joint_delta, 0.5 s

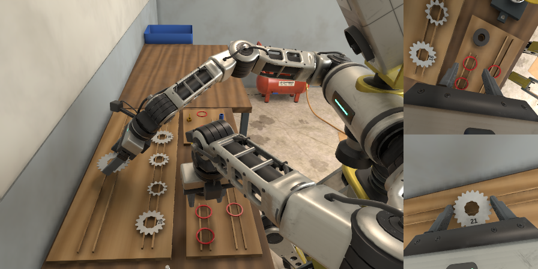R joints 101 -3 -118 51 78 -48 63, 687 19 77, 68 5 -73, 8 -100 0, 86. L joints 109 49 -108 110 105 -69 -17, 430 150 76, 6 -23 -97, -97 -26 0, 55. Torso joints 293. Base. Camera 428 584 554, 2 -82 -57, -100 -4 1

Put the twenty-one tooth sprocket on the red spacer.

R670644494873458425692491 L500500500500499500500500 B500500500
